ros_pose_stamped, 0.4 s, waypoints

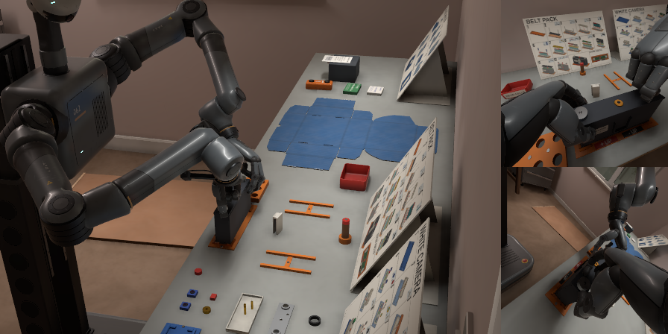R 511 -99 939, 1 1 -100, -21 98 0, 18, tips 17 22 108, 26 70 109, 6 43 75, -13 41 67. L 516 49 918, -1 -50 -86, -100 3 -1, 34, tips 17 -20 123, 26 -70 125, 6 -70 124, -13 -42 57. Base. Camera 929 -1412 1789, -23 85 -47, 97 24 -3
right_pose: {position: {x: 0.5105, y: -0.0988, z: 0.9388}, orientation: {x: -0.103, y: 0.995, z: 0.002, w: 0.004}}
right_gripper: {position: 0.0178}
right_thumb: {thumb_x: 0.0172, thumb_y: 0.0225, thumb_z: 0.1077}
right_index: {index_x: 0.0261, index_y: 0.0702, index_z: 0.1090}
right_middle: {middle_x: 0.0056, middle_y: 0.0434, middle_z: 0.0745}
right_ring: {ring_x: -0.0131, ring_y: 0.0405, ring_z: 0.0665}
left_pose: {position: {x: 0.5160, y: 0.0490, z: 0.9179}, orientation: {x: 0.672, y: -0.694, z: 0.183, w: 0.184}}
left_gripper: {position: 0.0337}
left_thumb: {thumb_x: 0.0166, thumb_y: -0.0196, thumb_z: 0.1234}
left_index: {index_x: 0.0256, index_y: -0.0698, index_z: 0.1246}
left_middle: {middle_x: 0.0056, middle_y: -0.0700, middle_z: 0.1243}
left_ring: {ring_x: -0.0135, ring_y: -0.0420, ring_z: 0.0572}
base: {forward: 0.0000, left: 0.0000, turn_left: 0.000}

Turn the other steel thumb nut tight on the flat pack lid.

right_pose: {position: {x: 0.5083, y: -0.0964, z: 0.9388}, orientation: {x: -0.448, y: 0.894, z: 0.000, w: 0.002}}
right_gripper: {position: 0.0176}
right_thumb: {thumb_x: 0.0170, thumb_y: 0.0222, thumb_z: 0.1077}
right_index: {index_x: 0.0257, index_y: 0.0702, index_z: 0.1090}
right_middle: {middle_x: 0.0056, middle_y: 0.0434, middle_z: 0.0746}
right_ring: {ring_x: -0.0133, ring_y: 0.0405, ring_z: 0.0662}
left_pose: {position: {x: 0.5160, y: 0.0490, z: 0.9158}, orientation: {x: 0.672, y: -0.694, z: 0.182, w: 0.185}}
left_gripper: {position: 0.0189}
left_thumb: {thumb_x: 0.0194, thumb_y: -0.0517, thumb_z: 0.1143}
left_index: {index_x: 0.0247, index_y: -0.0533, index_z: 0.1202}
left_middle: {middle_x: 0.0056, middle_y: -0.0535, middle_z: 0.1182}
left_ring: {ring_x: -0.0132, ring_y: -0.0412, ring_z: 0.0576}
